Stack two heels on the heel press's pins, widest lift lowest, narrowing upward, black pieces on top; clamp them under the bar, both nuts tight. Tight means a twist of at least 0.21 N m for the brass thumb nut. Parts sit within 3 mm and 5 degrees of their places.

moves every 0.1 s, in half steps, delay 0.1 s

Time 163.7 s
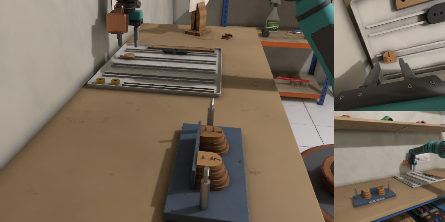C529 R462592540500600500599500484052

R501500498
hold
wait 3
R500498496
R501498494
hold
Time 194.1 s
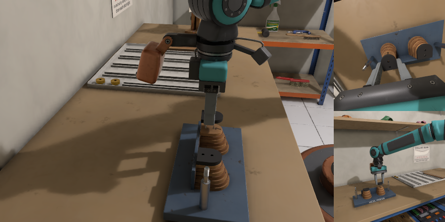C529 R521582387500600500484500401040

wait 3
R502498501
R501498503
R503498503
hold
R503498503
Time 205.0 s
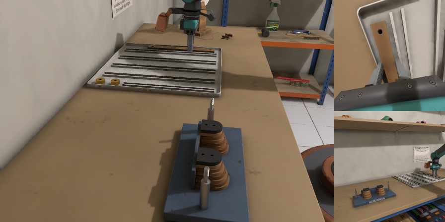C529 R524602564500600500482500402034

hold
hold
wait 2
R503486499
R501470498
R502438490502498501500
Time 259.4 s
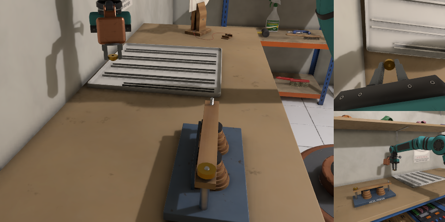C529 R464575465499600500596501529029

R613468386501406498500
R614480389498406499500
R614488389498406499500
R614492389498406499500
R615496387500406500500
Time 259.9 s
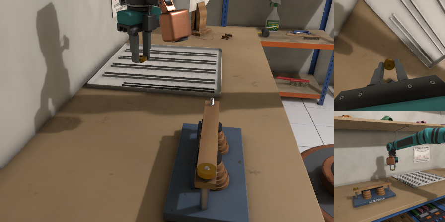C529 R487571442499600500557501582029

R620498382501406498500
R625498380501410498500
R626498378501416498500
R622498381498428499500
R614502390498448499500
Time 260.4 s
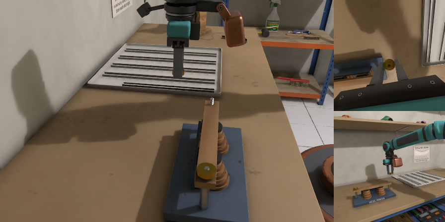C529 R511571418499600501499499600029

R596508407498466499500
R570518435498482499500
R544522460498490499500
hold
R510508493
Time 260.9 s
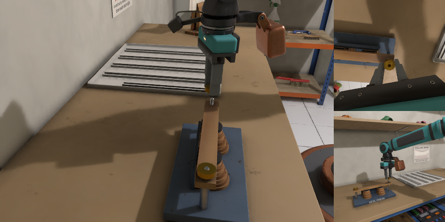C529 R525574404500600500483500598029

R503498499500500500500
hold
R502496501
hold
R502500501
R501502503
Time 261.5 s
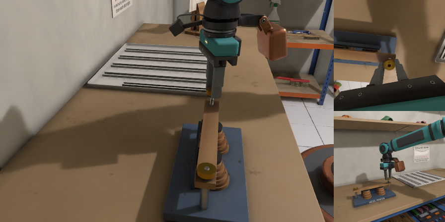C529 R525575404500600500482500598029

R501506503
R501508503
R502508501
R502510501
R502510501
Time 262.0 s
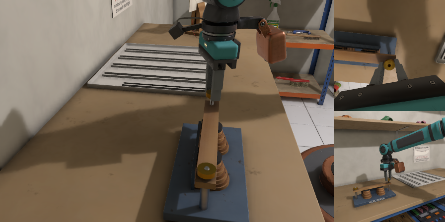C529 R525577404500600500483500598029

R501510503
R501510503
R502510501
R502508501
hold
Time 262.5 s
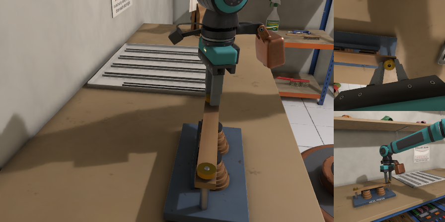C529 R525579404500600500483500598029

hold
R502498501
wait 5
R502498501500544500500
R502498501500588500500
R502498501500624500500
R502498501500636500500
R502498501500638500500
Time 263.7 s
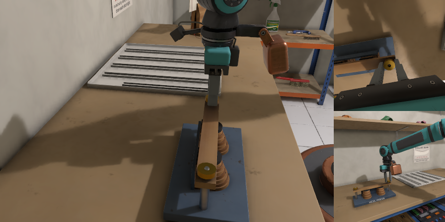C529 R525579404500600500529500596029

R502498501500638500500
R502498501500638500500
R502498501499638502500
R502498501499640502500
R502498501499640502500
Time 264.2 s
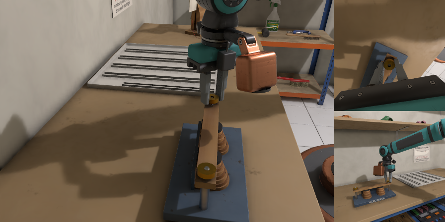C529 R525579404500600500596500530029

R504498502499638502500
R504498502499638502500
R504498502499638502500
R504498502499640502500
R504498502499638502500
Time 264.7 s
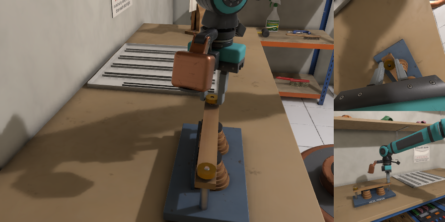C529 R525579404500600500577500437029

R504498502500638500500
R504498502500638500500
R504498502500640500500
R504498502500640500500
R504498502500638500500
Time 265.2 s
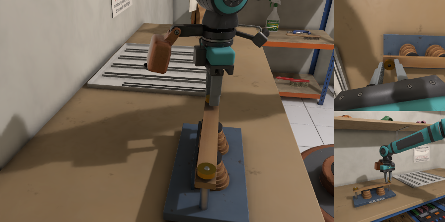C529 R525579404500600500490500400029

R504498502500638500500
R504498502500638500500
R504498502500640500500
R504498502500638500500
R504498502498638499500
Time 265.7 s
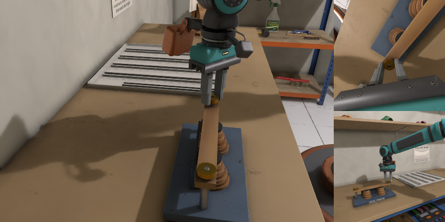C529 R525579404499600500412500453029

R502498501498638499500
R502498501498640499500
R502498501500640500500
R502498501500638500500
R502498501498630499500
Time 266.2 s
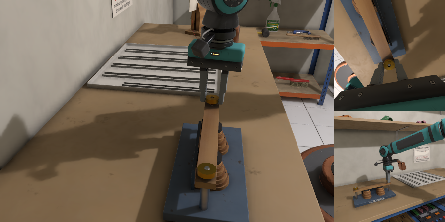C529 R525579404499600500412499548029

R502498501498594499500
R502498501498554499500
hold
hold
hold
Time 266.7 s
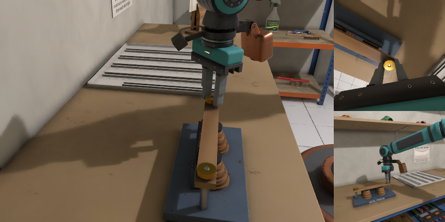C529 R525579404500600500447500585029

hold
R502498501500454500510
R502498501500408500507
R504496502500370500500
R504496502500358500500
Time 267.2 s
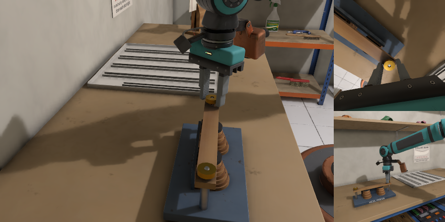C529 R525580404500600500419500559036

R504496502500354500500
R502496501500354500500
R502496501500354500500
R502496501499356502500
R502498501499356502500
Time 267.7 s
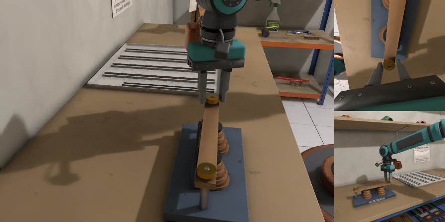C529 R525579404501600500408501461036

R504498502499356502500
R503498503499354502500
R503496503499354502500
R501496503499354502500
R502496501500356500500
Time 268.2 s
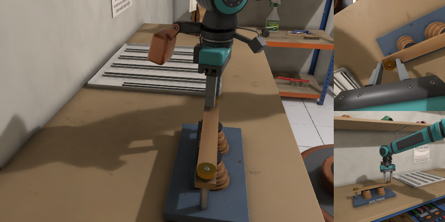C529 R525579404500600500486500401036

R502498501500356500500
R502498501500356500500
R502496501500354500500
R502496501500354500500
R502496501500354500500
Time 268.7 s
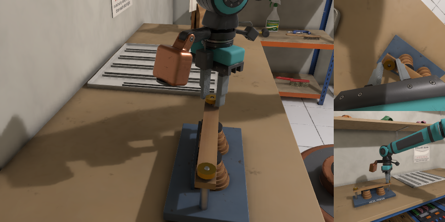C529 R525579404500600501577500437036

R502498501498356499500
R503498503498356499500
R503498503498356499500
R501496503500354500500
R502496501500354500500
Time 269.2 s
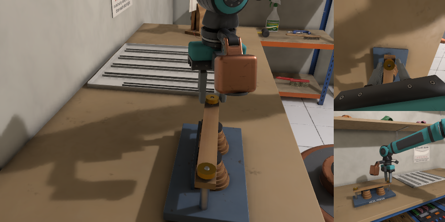C529 R525579404500600500594500533036

R502496501500354500500
R502498501500356500500
R502498501500356500500
R502498501502364501500
R502496501502400501500
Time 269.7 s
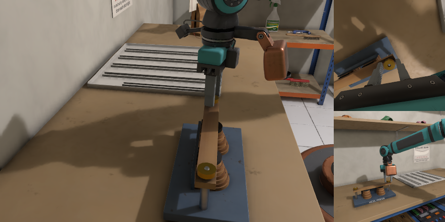C529 R525579404500600499521501598036

hold
R502496501500480500500
hold
hold
hold
R503498503500546500484
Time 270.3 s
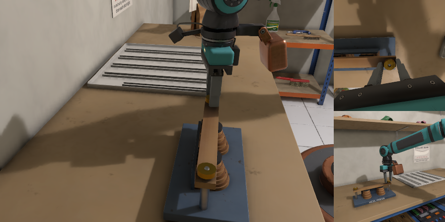C529 R525579404500600500496500600036

R503498503500592500500
R504498502500630500500
R502498501500644500500
R502498501500646500500
R502498501498646499500
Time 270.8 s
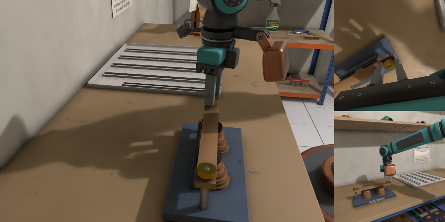C529 R525579404500600500561500579029

R502498501498646499500
R502498501497646501500
R504498502499646502500
R504498502500644500500
R504498502500644500500
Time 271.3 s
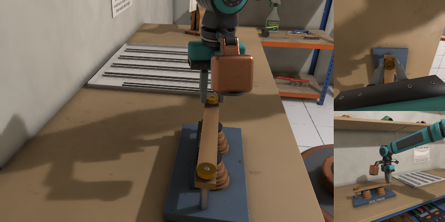C529 R525579404500600500599500488028

R504498502500644500500
R504498502500646500500
R504498502500646500500
R504498502500646500500
R504498502500644500500
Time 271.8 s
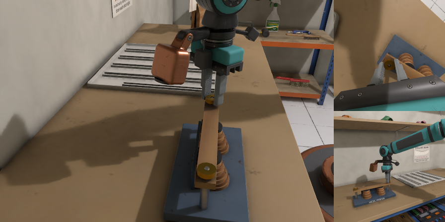C529 R525579404500600500541500409028

R504498502500644500500
R504498502500644500500
R504498502500646500500
R504498502500646500500
R504498502500646500500
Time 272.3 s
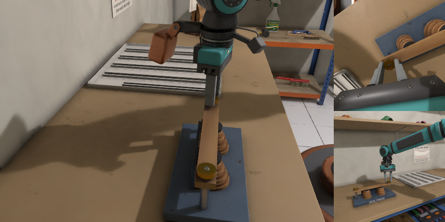C529 R525579404500600500443499418028

R504498502500646500500
R504498502500646500500
R502498501500646500500
R502498501500644500500
R502498501498644499500
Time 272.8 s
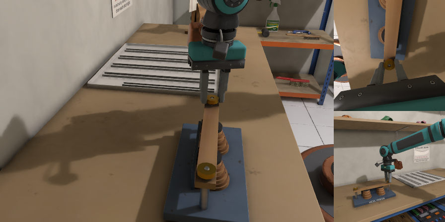C529 R525579404499600500400499506028

R502498501498644499500
R502498501498638499500
R502498501498600499500
R502498501498556499500
hold
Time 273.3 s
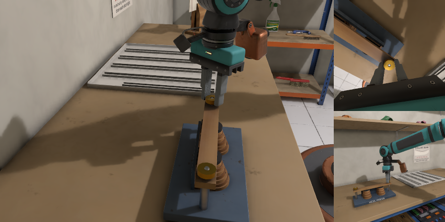C529 R525579404499600500444499583028

hold
hold
hold
R504496502500454500510
R504496502500408500508
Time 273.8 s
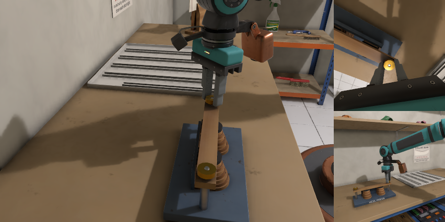C529 R525579404500600500444500583038

R504496502500370500500
R502498501500358500500
R502498501500356500500
R502498501500354500500
R502496501499354502500
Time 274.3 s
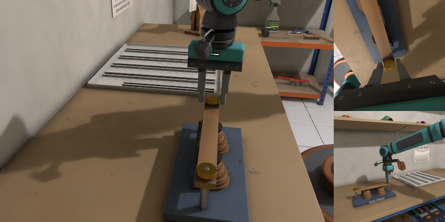C529 R525580404500600500400500502036

R502496501499354502500
R502496501499356502500
R503498503501356503500
R503498503501356503500
R504498502499354502500
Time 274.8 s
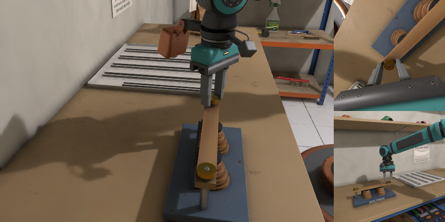C529 R525580404500600500447500415036

R502496501500354500500
R502496501500354500500
R502496501500356500500
R504498502500356500500
R502498501500356500500
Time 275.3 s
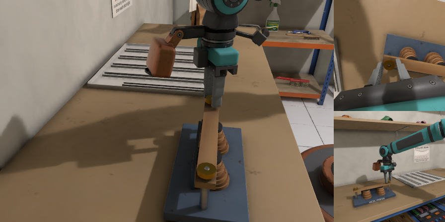C529 R525579404500600500545500411036

R501498503500354500500
R501496503498354499500
R501496503498354499500
R502496501498356499500
R502498501500356500500
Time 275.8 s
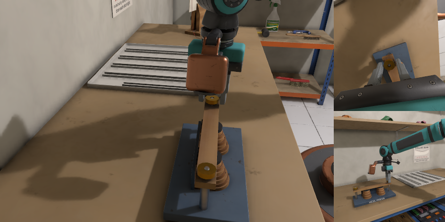C529 R525579404500600500600500493036

R502498501500356500500
R504498502500354500500
R502498501500354500500
R502496501500354500500
R501496503500356500500
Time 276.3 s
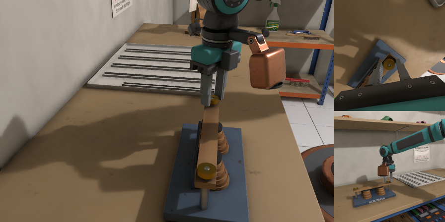C529 R525579404499600500557501582036

R501496503500364500500
R503498503502402501500
R502498501502446501500
hold
R502498501500496500500
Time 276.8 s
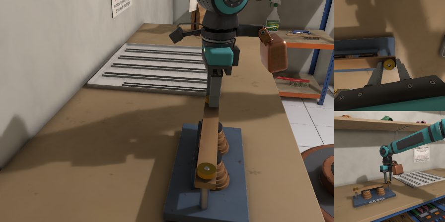C529 R525579404499600500497500600036

hold
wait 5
R503496503
hold
hold
R502498501500546500484
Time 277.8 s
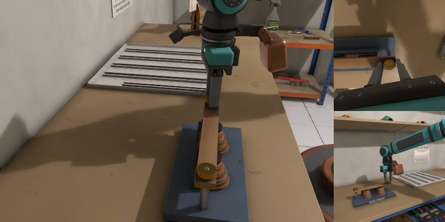C529 R525579404500600500497500600036

R502498501500590500500
R501498503500630500500
R501498503500642500500
R501498503500646500500
R501498503500646500490
